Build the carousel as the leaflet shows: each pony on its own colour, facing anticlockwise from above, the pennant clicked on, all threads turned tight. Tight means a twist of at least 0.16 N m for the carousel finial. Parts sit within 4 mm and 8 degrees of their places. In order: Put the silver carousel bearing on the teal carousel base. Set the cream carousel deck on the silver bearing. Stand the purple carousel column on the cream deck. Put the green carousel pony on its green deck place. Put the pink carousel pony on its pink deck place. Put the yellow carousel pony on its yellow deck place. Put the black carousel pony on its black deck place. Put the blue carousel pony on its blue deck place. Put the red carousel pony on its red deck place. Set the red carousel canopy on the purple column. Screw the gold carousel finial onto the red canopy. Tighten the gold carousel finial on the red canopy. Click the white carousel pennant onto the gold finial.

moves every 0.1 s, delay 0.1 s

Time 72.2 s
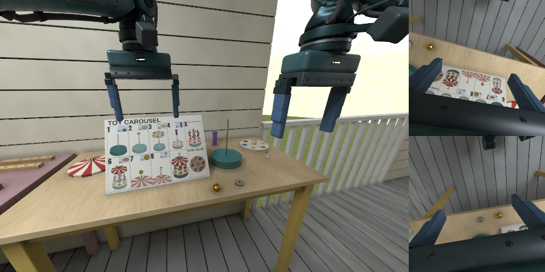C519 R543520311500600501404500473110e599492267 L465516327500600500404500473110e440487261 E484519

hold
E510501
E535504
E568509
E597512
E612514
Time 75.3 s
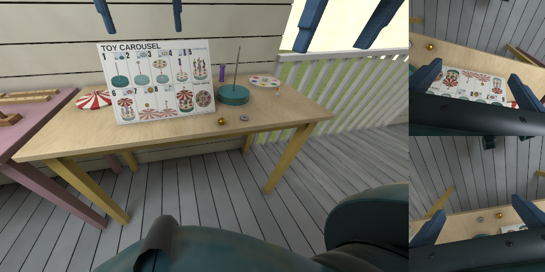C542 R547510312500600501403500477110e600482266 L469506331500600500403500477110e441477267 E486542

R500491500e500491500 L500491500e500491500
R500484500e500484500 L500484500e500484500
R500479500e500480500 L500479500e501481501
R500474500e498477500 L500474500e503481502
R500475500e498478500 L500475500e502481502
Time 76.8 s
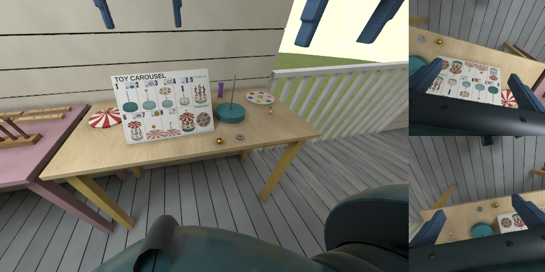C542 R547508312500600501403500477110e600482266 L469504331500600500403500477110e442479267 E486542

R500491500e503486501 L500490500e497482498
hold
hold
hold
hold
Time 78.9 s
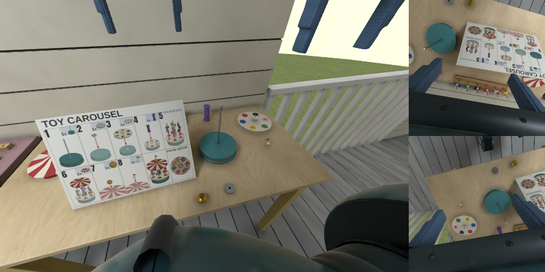C542 R547510312499600500403500477110e600482263 L469506331500600499403500477110e441477263 E486542

B530485497
B520490498
B510495499
hold
hold
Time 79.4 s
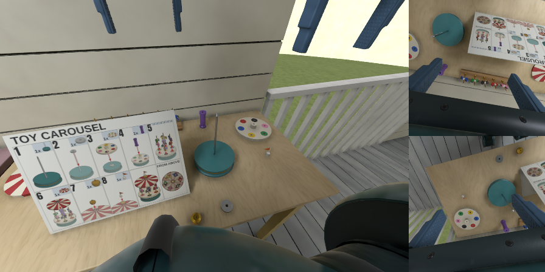C542 R547510312500600501403500477110e600482265 L469506331500600500403500477110e441477266 E486542

hold
hold
hold
hold
hold
L503507497499497500460
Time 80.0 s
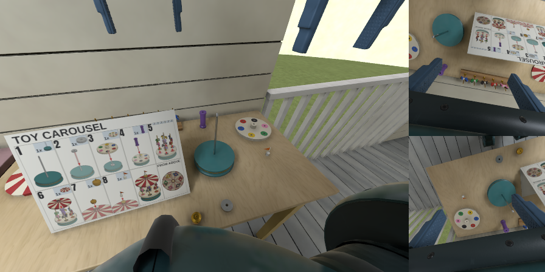C542 R547510312500600501403500477110e600482266 L469506331500600500403500477110e441477267 E486542

L507516494497494499460e491500500
L512529489494489498460e484502502
L517540485492484497500e482503503
L521547482491481496500e486502502
L523549481491481495500e490502501
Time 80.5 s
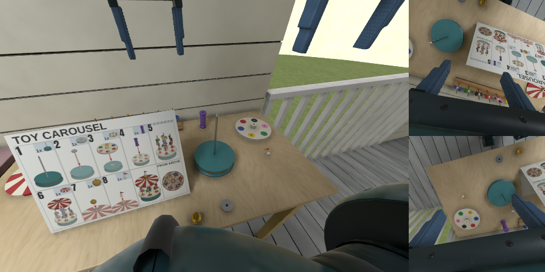C542 R547510312500600501403500477110e600482266 L474518327503600492408500461079e436478267 E486542

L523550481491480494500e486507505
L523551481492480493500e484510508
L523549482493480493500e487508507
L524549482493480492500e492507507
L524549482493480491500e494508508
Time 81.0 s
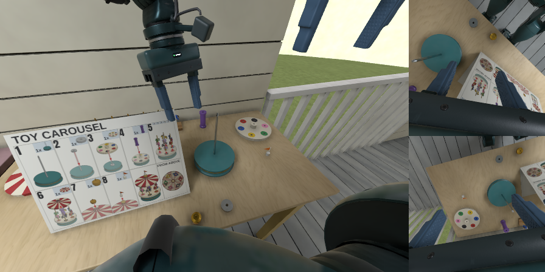C542 R547510312500600501403500477110e600482266 L486546316519596480429500430066e429481270 E486542

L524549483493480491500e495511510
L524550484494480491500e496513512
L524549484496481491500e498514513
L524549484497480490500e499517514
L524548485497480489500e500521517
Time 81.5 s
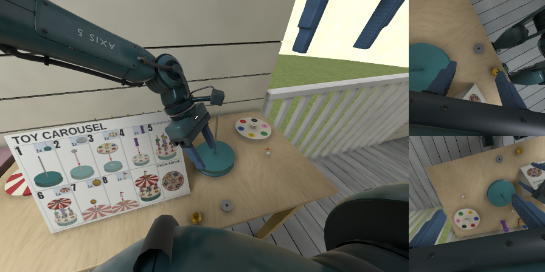C542 R547510312500600501403500477110e600482266 L500574307542589481460499408066e427487276 E486542

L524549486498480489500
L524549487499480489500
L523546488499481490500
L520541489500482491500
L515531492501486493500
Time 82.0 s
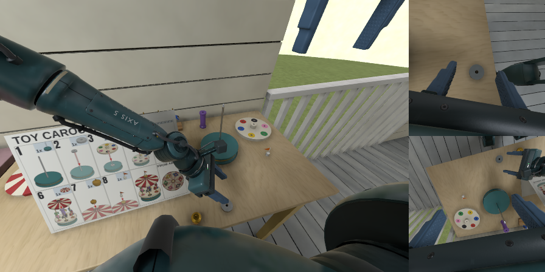C542 R547510312500600501403500477110e600482266 L512601299562578497497499400066e429504287 E486542

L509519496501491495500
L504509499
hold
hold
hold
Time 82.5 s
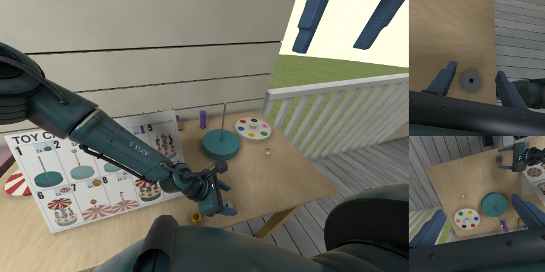C542 R547510312500600501403500477110e600482266 L517611296568573507511500401066e430515292 E486542

L499505501500500500494
L499511501500500500487
L498518502
L498522501500500501500
L499518501
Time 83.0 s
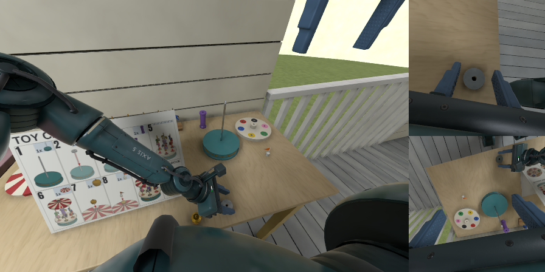C542 R547510312500600501403500477110e600482266 L516617297568573507511500401053e429520293 E486542

L500511500500500500460
L500505500500500500460
L500501500500499500460
L500500500500500500490
L500500500500500500490
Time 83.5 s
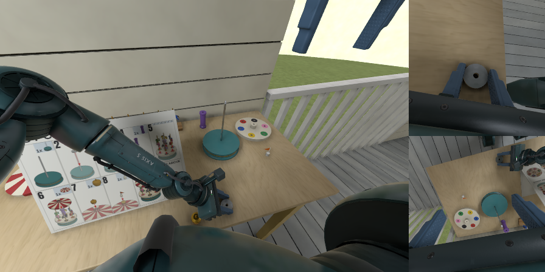C542 R547510312500600501403500477110e600482266 L516621297567574507511500401038e430524294 E486542

L500500500500500500490e495504500
L500500500e492507500
Le491508500
L499500501e492508500
Le490509499
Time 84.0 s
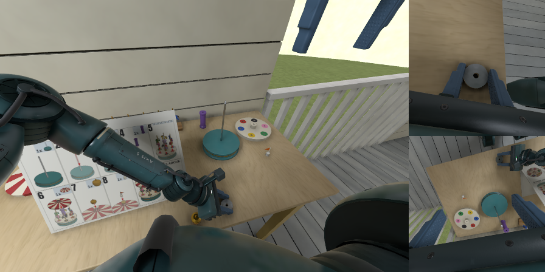C542 R547510312500600501403500477110e600482266 L516621297567574507511499401038e427527294 E486542

Le491509499
L500500499500500501500e492509499
L500500500e490512499
Le488514498
Le489514498
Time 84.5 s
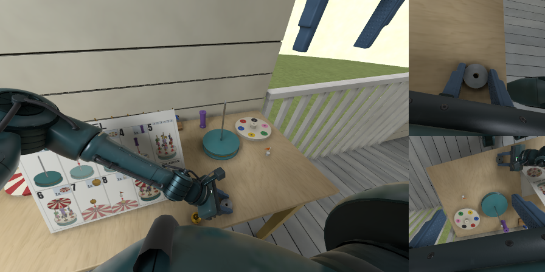C542 R547509312500600501403500477110e600482266 L516620297567574507511500401038e421533294 E486542

Le486518497
L500496500
L499490500e494498498
L500480504501499500500
L500471510500496500500
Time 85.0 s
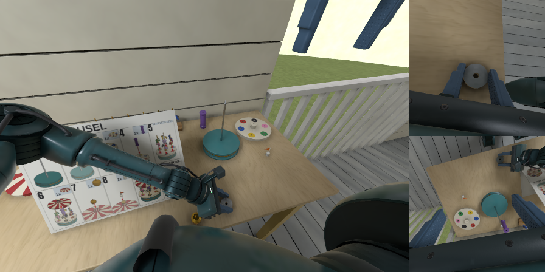C542 R547510312500600501403500477110e600482266 L516618297567574508512500401038e417537293 E486542

L500465519500492500500
L500461531500487500500
L499459540500484500500
L499459543500482500500e501473494
L499460544500482500500
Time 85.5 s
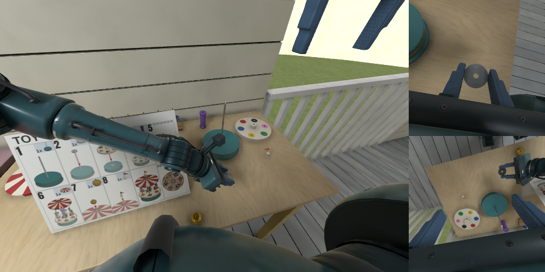C542 R547510312500600501403500477110e600482266 L516597313564574522533500406038e417520291 E486542

L498461544500482500500
L499461544500482500500
L499461543501482500500
L498460543501482500500e508492499
L497458543500482499500e510492499
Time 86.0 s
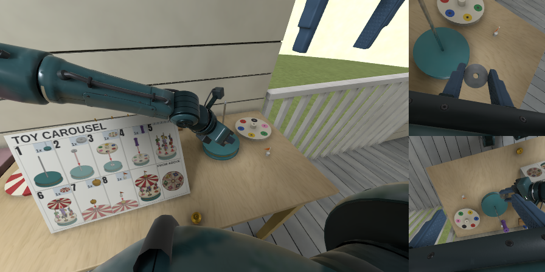C542 R547510312500600501403500477110e600482266 L515575337552574543563500422038e421508288 E486542

L498461540500484499500
L499461537501485500500
L498468530501487500500
L498478521500491500500
L499489512500495500500
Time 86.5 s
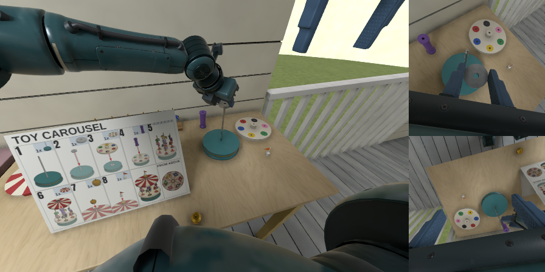C542 R547510312500600501403500477110e600482266 L514556356539573556582500443038e429504288 E486542

L500496504
hold
hold
L500500500
L501500503
L502502508
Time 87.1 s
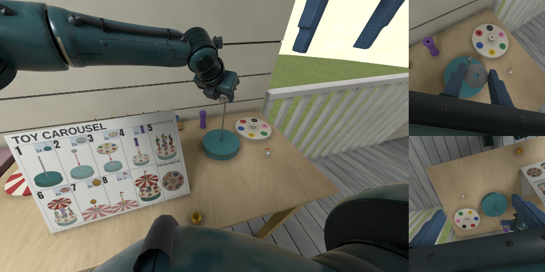C542 R547510312500600501403500477110e600482266 L514554358538573557583500445038e431504288 E486542

L504504516
L506505524501500500500
L506507522
L504510513e510508504
L501511505e505504502
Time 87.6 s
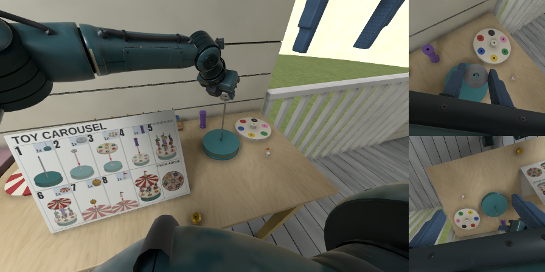C542 R547510312500600501403500477110e600482266 L517556367537573557583500445038e436510291 E486542

L500511501e501503501
L500510500
L500509500
L500507500
hold
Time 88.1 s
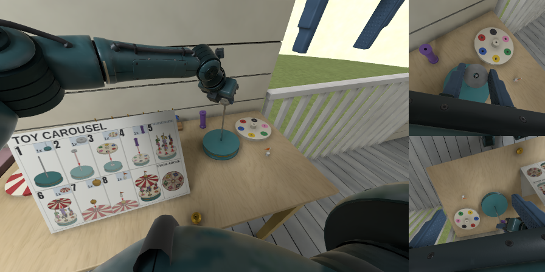C542 R547510312500600501403500477110e600482266 L517562369538573558583500445038e438512292 E486542

hold
hold
L500508500
L500519500
L500534500
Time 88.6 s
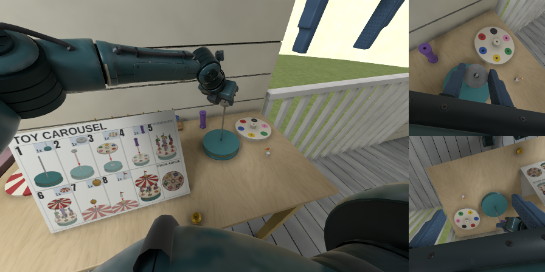C542 R547510312500600501403500477110e600482266 L517564369537573557583501445038e438513292 E486542

L500545500e504517505
L500551500e506520505
L500551500e507523505
L500552500500499499500
L500550500e503536505
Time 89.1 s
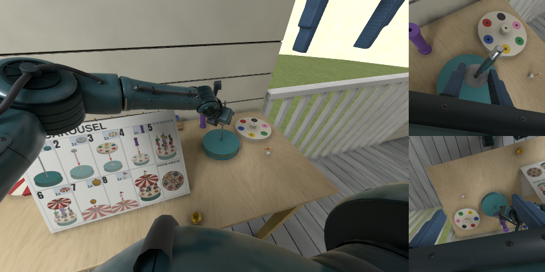C542 R547510312500600501403500477110e600482266 L517588369538573557583501445038e440523295 E486542

L499543500500500500500e502535504
L499534500
L500522500
L500513500500500500518e500514500
L500506500e499509500
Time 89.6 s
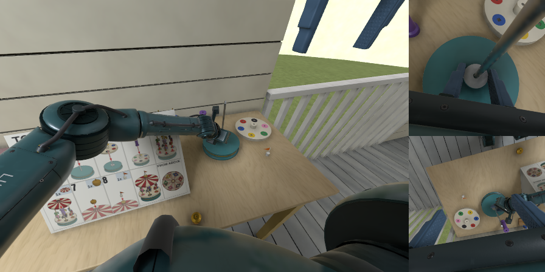C542 R547510312500600501403500477110e600482266 L517609369538573558584500445038e442538296 E486542

hold
L499500500
L499499500
L497494496
L494487490
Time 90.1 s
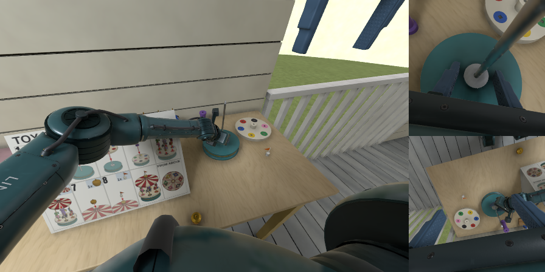C542 R547510312500600501403500477110e600482266 L517610368538573557584500445056e440540296 E486542

L489478483
L485472476499500501500
L481470468494500504500
L478470460488500507500
L476473454482500511500
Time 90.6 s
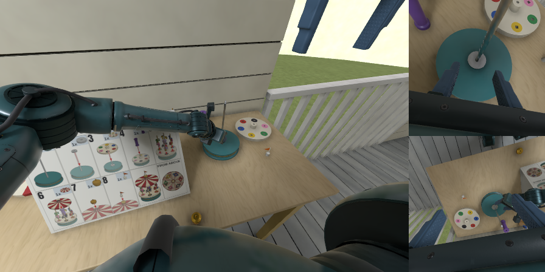C542 R547510312500600501403500477110e601482266 L510599358536575555584500445056e430528295 E486542

L475475450479500514500
L475475447477501515500
L475475447477501515500e493476490
L475474449478501514500e495478490
L477475454480500512500e496482491
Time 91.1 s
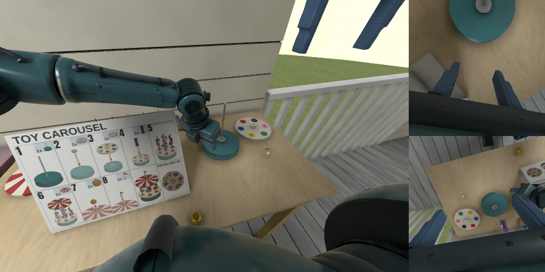C542 R547510312500600501403500477110e600482266 L495583328512597520584501446056e422509288 E486542

L484481466485500509500
L489488478490500506500
L495494489
L499499496498500501500
L500500499
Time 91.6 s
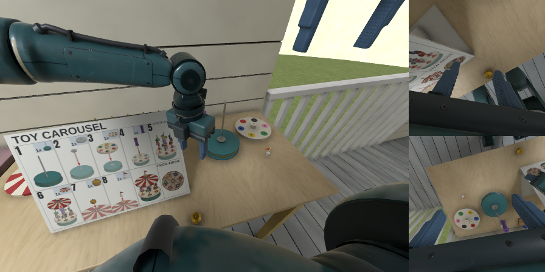C542 R547510312500600501403500477110e600482266 L488575315501600501584500446056e420505286 E486542

hold
hold
R501500501500501500500
R503500503500503502500
R506500505501505504500
R509500507502508505500e508504495
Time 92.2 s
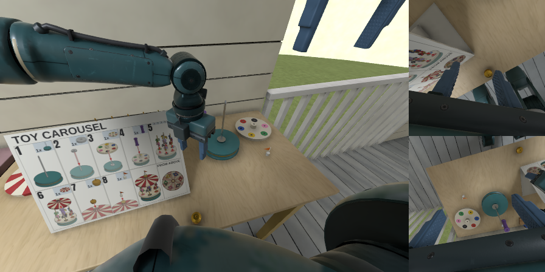C542 R547510313498600501402499479110e601482266 L488575315500600500584500446056e421505286 E486542

R512499510502512507500e509505493
R515499513502515509500e511509492
R519501516502516510500e513512492
R523502519501519512500e515514492
R527503520501521514500e517517492
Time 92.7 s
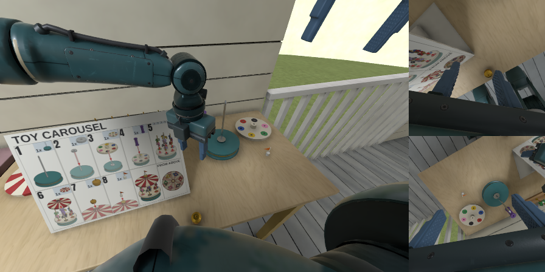C542 R555510319485599506401485502110e607487262 L488575315500600500584500446056e421505286 E486542

R530506522501523515500e518520491
R532509524500525516500e518523492
R534513525499526517500e518525493
R536517527498526518500e518528494
R537522528496527519500e517530497
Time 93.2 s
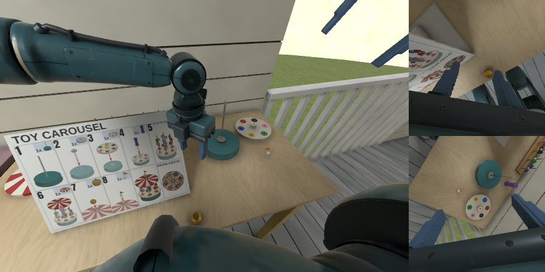C542 R572514331462590519421457543110e616498258 L488575315500600500584500446056e421505286 E486542

R535527529495527520500e515533499
R533533530493526520500e513535502
R530539531492525520500e511535505
R525544532490525519500e509536508
R518548532489524518500e506536511
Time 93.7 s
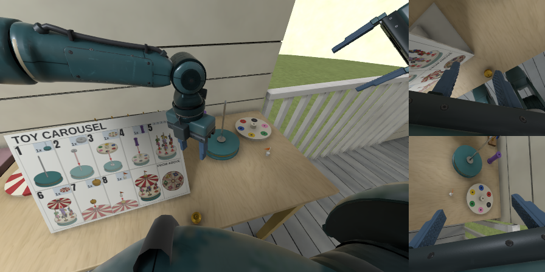C542 R591530347443574534472443577110e624517258 L488575315500600500584500446056e421505286 E486542

R512552534488522518500e502533514
R505554534487520516500e500532518
R498556532486519514500e497530520
R490553532487517513500e495528522
R485553531487515511500e492526525
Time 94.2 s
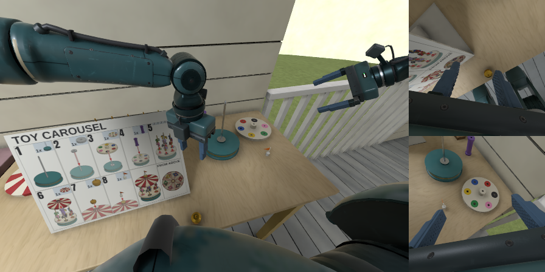C542 R596559365436563544524462590110e625535267 L488575315500600500584500446056e420505286 E486542

R480550530487514508500e490518525
R476545528488512506500e488514525
R474541526489511505500e486513526
R473537524490510503500e485510524
R473533522491509501500e484507524
